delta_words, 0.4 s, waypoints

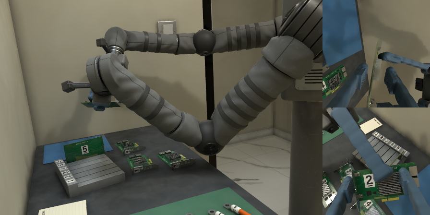R -194 180 930, -13 72 -69, -98 -2 17, 83. L -210 184 905, -29 44 85, 10 -87 48, 32. Camera 376, -2 24 97, 100 8 0

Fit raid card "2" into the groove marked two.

R right 0 tipaway 0 close 13 L right 2 down 8 away 14 tipaway 0
